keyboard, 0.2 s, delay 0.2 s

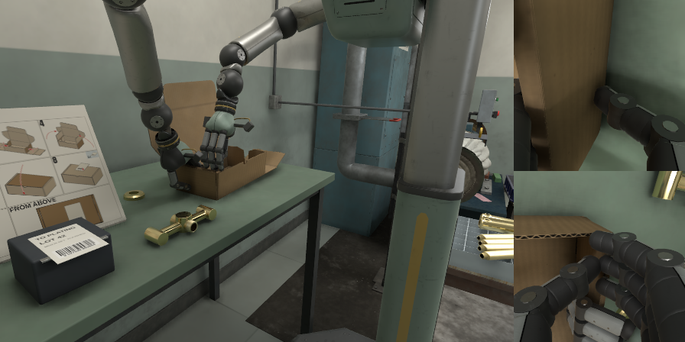R -113 234 870, -16 93 -32, -32 -36 -88, 0, tips 0 -8 145, 23 2 145, 0 7 147, -23 2 146. L -195 308 896, 23 91 35, -49 42 -77, 5, tips 0 4 142, 23 -18 146, 0 -18 146, -23 -18 146. Base. Camera 336, 1 28 96, 100 -2 0

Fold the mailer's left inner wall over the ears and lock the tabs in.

R> d1 f5 index 0 1 1 L> f3 x5 thumb 0 2 1 index 0 -1 1
